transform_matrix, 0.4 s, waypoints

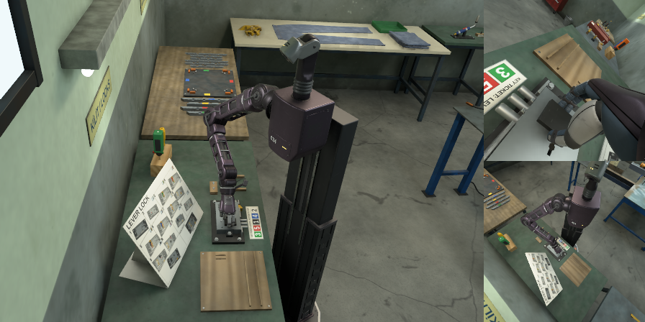R 247 -98 44, 0 -1 -100, 49 87 -1, 36, tips 13 15 105, 20 63 105, 6 63 105, -8 36 47, -18 35 42. Base. Camera 1017 941 1270, -50 -64 -58, -82 57 7
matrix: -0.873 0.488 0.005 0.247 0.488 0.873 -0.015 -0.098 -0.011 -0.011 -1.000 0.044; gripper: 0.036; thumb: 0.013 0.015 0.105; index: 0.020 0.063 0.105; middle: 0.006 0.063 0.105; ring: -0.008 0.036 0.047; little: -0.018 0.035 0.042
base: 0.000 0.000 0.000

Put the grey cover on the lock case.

matrix: -0.873 0.487 0.003 0.246 0.487 0.873 -0.017 -0.098 -0.011 -0.013 -1.000 0.044; gripper: 0.051; thumb: 0.013 0.008 0.104; index: 0.020 0.069 0.105; middle: 0.005 0.069 0.105; ring: -0.008 0.034 0.052; little: -0.018 0.033 0.046
